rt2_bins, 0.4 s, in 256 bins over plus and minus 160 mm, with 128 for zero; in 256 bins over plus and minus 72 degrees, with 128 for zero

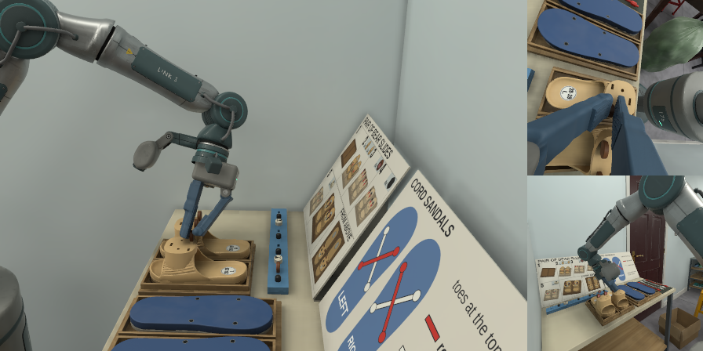R 458 -237 99, -47 -24 -85, -72 65 22, 6. Base. Camera 111 -1013 517, 52 78 -34, 83 -56 0

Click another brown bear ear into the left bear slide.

0 128 129 128 128 128 128 218 128 128 128
